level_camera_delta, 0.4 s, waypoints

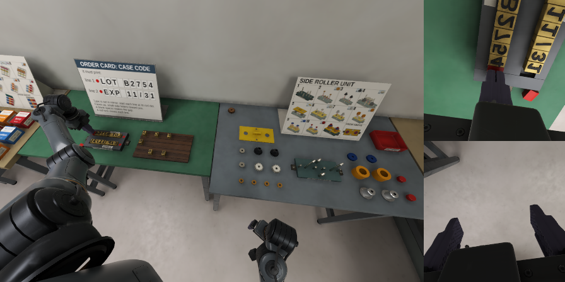R 201 744 6, 0 100 0, 74 0 -67, 94. L -654 696 490, 0 100 1, -12 1 -99, 0. Base. Head 42 59. Camera 1606, 0 85 52, 100 0 0

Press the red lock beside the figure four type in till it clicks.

L500504500500500500499 B500500500 E499500
